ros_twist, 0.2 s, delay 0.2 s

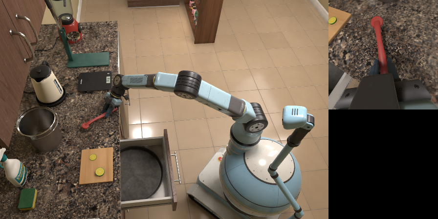R 873 480 933, 10 66 -74, 99 -15 0, 24. Camera 19 1040 2237, 36 -49 -79, -78 -62 2

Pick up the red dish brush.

twist: {linear: {x: -0.038, y: 0.041, z: 0.148}, angular: {x: -0.09, y: 0.10, z: -0.05}}
gripper: {position: 0.000}
